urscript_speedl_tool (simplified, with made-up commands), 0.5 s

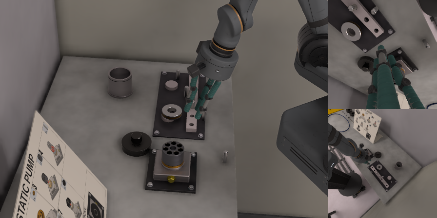R 113 922 1180, -27 96 0, 96 27 -4, 26. Camera 1880, 2 62 79, 100 -3 0

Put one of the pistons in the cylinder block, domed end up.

speedl(in_tool([0.142, 0.071, 0.042, -0.43, -0.01, 0.01]), a=5)
rq_move(203)
